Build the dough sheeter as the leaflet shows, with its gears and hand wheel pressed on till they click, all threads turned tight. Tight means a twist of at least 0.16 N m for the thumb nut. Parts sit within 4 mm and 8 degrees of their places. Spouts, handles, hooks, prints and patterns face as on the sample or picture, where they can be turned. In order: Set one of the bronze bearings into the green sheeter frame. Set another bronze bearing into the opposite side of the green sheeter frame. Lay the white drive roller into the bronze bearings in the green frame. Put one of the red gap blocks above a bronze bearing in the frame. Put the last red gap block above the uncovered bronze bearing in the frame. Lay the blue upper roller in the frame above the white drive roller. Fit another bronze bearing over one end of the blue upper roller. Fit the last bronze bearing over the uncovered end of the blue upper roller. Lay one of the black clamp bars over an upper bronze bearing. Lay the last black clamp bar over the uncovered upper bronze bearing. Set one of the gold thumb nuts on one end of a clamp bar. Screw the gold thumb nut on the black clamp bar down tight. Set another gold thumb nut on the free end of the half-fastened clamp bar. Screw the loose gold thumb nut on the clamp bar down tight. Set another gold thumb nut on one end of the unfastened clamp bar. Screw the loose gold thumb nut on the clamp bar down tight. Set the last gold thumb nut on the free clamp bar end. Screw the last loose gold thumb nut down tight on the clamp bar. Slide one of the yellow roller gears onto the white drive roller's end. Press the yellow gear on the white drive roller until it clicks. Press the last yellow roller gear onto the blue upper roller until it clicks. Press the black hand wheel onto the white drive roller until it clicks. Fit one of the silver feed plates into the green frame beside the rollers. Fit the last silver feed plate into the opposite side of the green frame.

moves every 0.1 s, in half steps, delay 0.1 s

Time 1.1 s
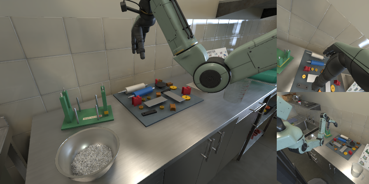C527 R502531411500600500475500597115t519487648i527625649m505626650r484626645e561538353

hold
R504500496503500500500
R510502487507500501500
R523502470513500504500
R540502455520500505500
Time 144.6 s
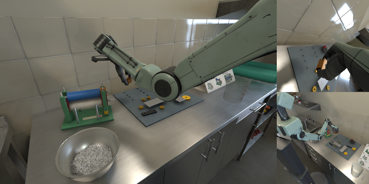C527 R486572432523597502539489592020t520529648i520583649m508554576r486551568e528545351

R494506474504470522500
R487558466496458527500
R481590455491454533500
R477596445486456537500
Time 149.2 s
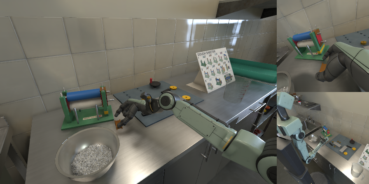C527 R477601379425562476469500595039t519516649i520596650m508552589r486548580e589577301

R500482500
hold
R500496500
hold
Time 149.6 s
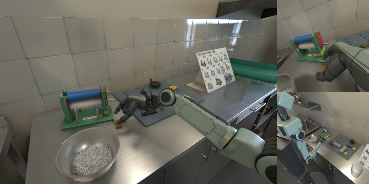C527 R477598379425562475469501595039t519516649i520596650m508552589r486548580e589577301

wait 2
Rt500497500i500505501m500500505r500500501
Rt500488501i503513502m499504524r500498515
Rt500478500i506523501m497529550r499509544
Rt500475498i507523498m497556552r497553563
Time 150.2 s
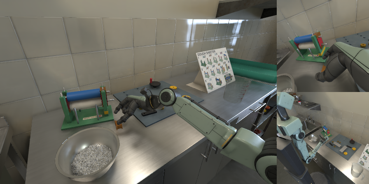C527 R477597379425562475469500595045t519512650i520601651m508552597r487547583e588577301

Ri505515497m498567534r498572548
Rt500491498r499560521
Rm500523501r500529501
Rr500514498
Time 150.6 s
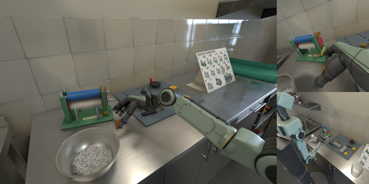C527 R477597379425562475469500595112t519488648i527620651m505619650r484611647e588577301

Rr500509499
R498500499t500502501i500502500m501498500r500500499
R497500498504496498500t500505501i500498499m501494500r500492500
R494500498507490493500t500508501i500494499m500491500r500488500
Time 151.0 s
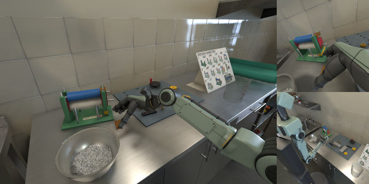C527 R477597379425562475469500595115t519487647i527621651m505625650r484624646e588577301

R489500495511480488500t500511501i500491500m500490500r500489500
R486500492515472482500t501510501i500491500m500489500r500489500
R484500491522464476500i500490500m500489500r500489500
R485502490524456473500t500505499i500489500m500489500r500489500
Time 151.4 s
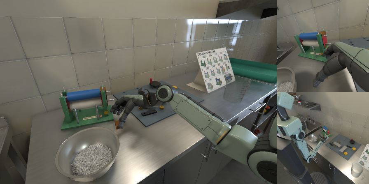C527 R475598378435570471456496590095t519498650i527612650m505613650r484610645e585577305

R490502490524454476500t500503498i500489500m500489500r500489500
R494502491523452477500t500506499i500489500m500489500r500489500
R496504492524450480500t500508500i500489500m500489500r500489500
R497504493525450481500t500510500i500489500m500489500r500495500
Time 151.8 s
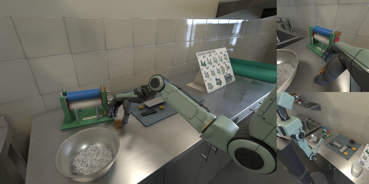C527 R474599375461586468427492568075t520505649i527598650m505599650r484596645e577576314

R501504496524450483500t500511500i500495500m500495500r500495500
R502506497522448486500t500511500i500495500m500495500
R501504498521448488500t500511500m500496500
R503502500520448489500t500501500m500499500
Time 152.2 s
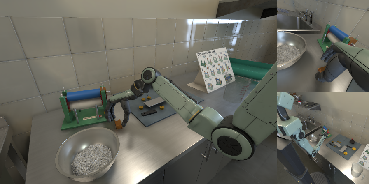C527 R475601374484595474406493533053t520517649i527588650m505590650r484588645e570574322

R504498501519446491500t500506499i500495499m500496499
R505494503519446494500t500502500i501500500m500499500
R505492503515452496500t500502500i501500500
R503492502511460498500t500507499i500498500m500498500
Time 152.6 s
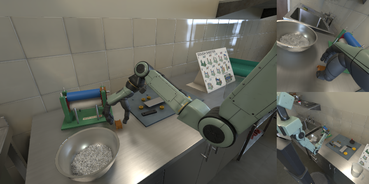C527 R476601375499599486400498492042t520524648i527584650m505586649r484587645e563571330

R503494502508470499500t500501500i500501500m499500500
R502496501506482499500t500502500m500501500
Rm500501500
R500498500500498500500
